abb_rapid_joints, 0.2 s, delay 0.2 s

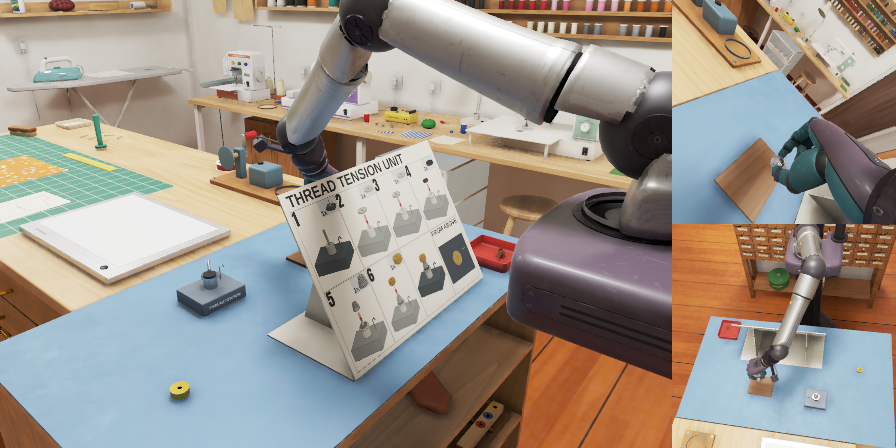R joints -11 71 -29 64 -15 39 89, 686 -153 100, 0 -1 -100, 25 -97 1, 6, tips 15 31 124, 16 60 126, 7 44 65, -10 42 58, -22 41 52. Torso joints 854. Base. Camera -51 661 546, 60 -70 -39, -76 -65 -1
MoveAbsJ [-10.6,71.3,-28.7,64.4,-14.8,39.2,89.3], vmax, fine, tool0;
g_MoveTo 5.8;
Set_thumb [15.4,31.4,124.2];
Set_index [15.5,60.1,125.6];
Set_middle [6.7,44.2,64.8];
Set_ring [-9.8,41.8,57.6];
Set_little [-21.8,41.2,52.1];
Set_torso [853.9];
Set_base [0.0,0.0,0.0];

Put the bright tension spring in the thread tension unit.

MoveAbsJ [-20.0,67.3,-28.3,65.5,-15.7,43.1,89.7], vmax, fine, tool0;
g_MoveTo 0.0;
Set_thumb [16.1,39.0,122.2];
Set_index [16.4,53.4,123.7];
Set_middle [6.5,44.1,65.4];
Set_ring [-9.9,41.2,57.8];
Set_little [-21.5,41.3,52.0];
Set_base [0.0,0.2,0.0];
